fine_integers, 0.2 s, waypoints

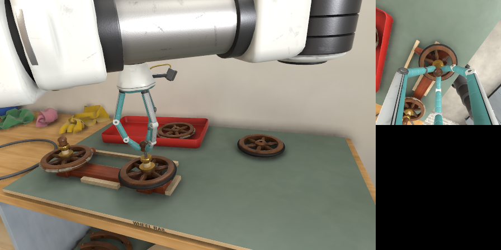R 409 -181 136, 0 0 -100, -100 -1 0, 15, tips 0 -15 198, 11 7 198, -12 7 198. Base. Camera -73 -492 415, 86 34 -38, 35 -94 -6
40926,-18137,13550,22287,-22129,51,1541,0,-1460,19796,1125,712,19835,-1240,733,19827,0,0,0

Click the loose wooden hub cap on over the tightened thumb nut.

40949,-18201,12835,22280,-22136,55,43,0,-170,19396,-752,-288,19041,660,-446,19025,0,5,0
